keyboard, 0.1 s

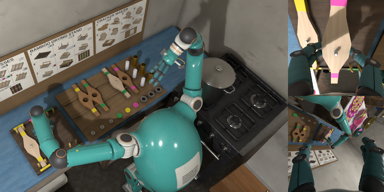R 172 964 743, -53 75 -41, -6 -51 -86, 126, tips 0 -75 146, 12 74 147, -12 74 147. L -379 1498 680, 0 100 0, 77 0 64, 64, tips 0 41 145, 12 -40 146, -12 -40 147. Base. Camera 1600, 11 83 54, 99 -13 0

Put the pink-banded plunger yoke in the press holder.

L> a1 f6 x14
